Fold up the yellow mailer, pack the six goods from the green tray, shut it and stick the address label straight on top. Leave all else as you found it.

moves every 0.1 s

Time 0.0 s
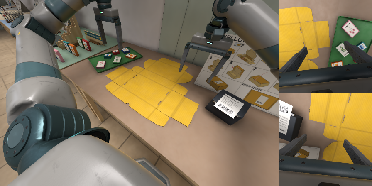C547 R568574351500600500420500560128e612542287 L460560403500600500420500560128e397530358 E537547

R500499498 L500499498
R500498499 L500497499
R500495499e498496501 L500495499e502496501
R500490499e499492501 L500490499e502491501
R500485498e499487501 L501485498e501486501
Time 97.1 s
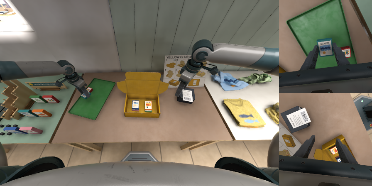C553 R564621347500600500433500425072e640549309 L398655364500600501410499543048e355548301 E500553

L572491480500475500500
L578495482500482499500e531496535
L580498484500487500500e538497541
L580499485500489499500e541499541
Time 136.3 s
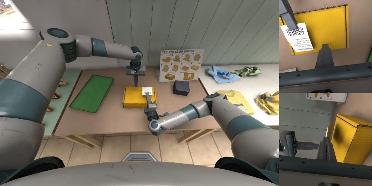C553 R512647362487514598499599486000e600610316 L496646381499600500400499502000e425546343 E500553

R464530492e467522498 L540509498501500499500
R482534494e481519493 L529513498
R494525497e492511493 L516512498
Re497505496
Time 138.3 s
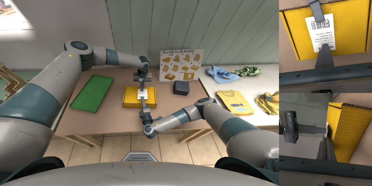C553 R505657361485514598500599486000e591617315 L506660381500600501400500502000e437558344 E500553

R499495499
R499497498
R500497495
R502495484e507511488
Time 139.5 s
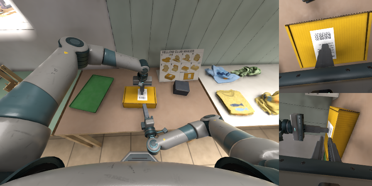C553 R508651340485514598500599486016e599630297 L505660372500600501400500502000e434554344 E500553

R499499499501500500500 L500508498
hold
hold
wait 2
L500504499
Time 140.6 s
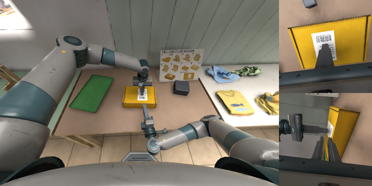C553 R508651340485513598500599486016e599630296 L505658369500600500400500502000e433553344 E500553

L498505469
L498515482e502508500
L499515494
hold
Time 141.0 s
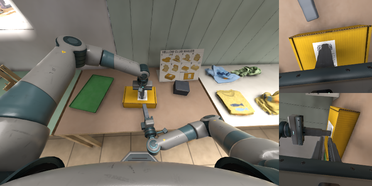C553 R508651340485513598500599486016e599630296 L505660362500600501400500502000e432553344 E500553

hold
R500500500
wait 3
L500502499
L500491499
L500480499
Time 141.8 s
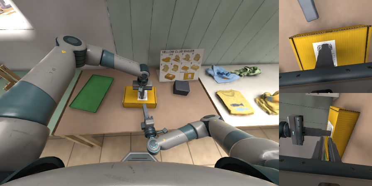C553 R508651340485513598500599486016e599630296 L505660362500600501400500502000e432553344 E500553

L500478499
L499484498
hold
hold
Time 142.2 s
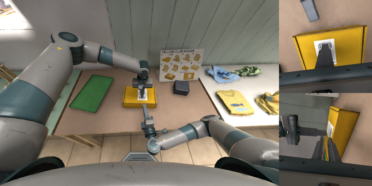C553 R508651340485513598500599486016e599630296 L505655361500600500400500502000e431549344 E500553

hold
hold
R513491496500500500540e518498488 L495478498500500500540
R527482493500500500540e533493482 L487458496500500500540
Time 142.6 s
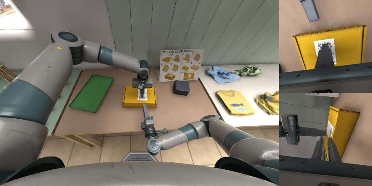C553 R508651340485513598500599486017e600630295 L505654361500600500400500502000e430549344 E500553

R539475491500500500540e543486483 L469452494500500500540
R541474490500500500523e544481488 L452463490500500500540
R541473491e543477491 L437476489
R540473492501500500500e542475491 L431484489
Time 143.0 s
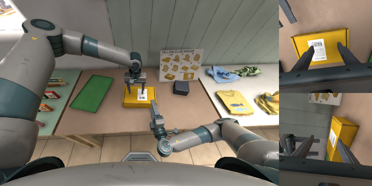C553 R522643337485514598500599485080e614625290 L491640359500600501400500502080e415538341 E500553

R539474492e541474490 L429487488
R538476492e539474489 L429488488
R535478492e535475489 L430487487
R530481493e530477489 L431487487
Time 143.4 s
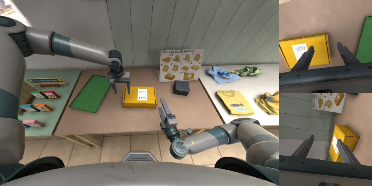C553 R534635335484514598500599486080e628616286 L471636356501600501400501502080e393534332 E500553

R519487495 L437488488
R509493497 L446490490
L465494494
L482497497
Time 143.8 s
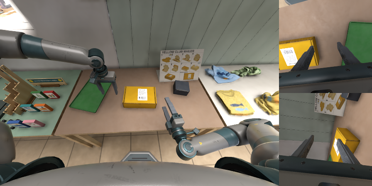C553 R541631334484513598500599486080e634613284 L449633353501600501400501502080e376533322 E500553

hold
hold
hold
hold
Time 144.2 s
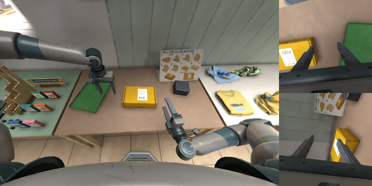C553 R541631334485513598500599486080e633613284 L448632352500600500400500502080e375532321 E500553

hold
hold
hold
hold
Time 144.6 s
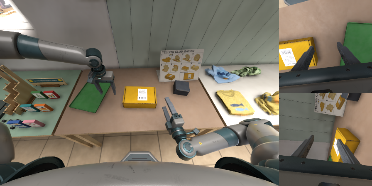C553 R541631334485513598500599486080e633613284 L448632352500600500400500502080e376532321 E500553

hold
hold
hold
hold
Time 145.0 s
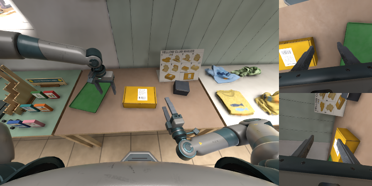C553 R541631334485513598500599486080e633613284 L448632352500600500400500502080e376532321 E500553

done
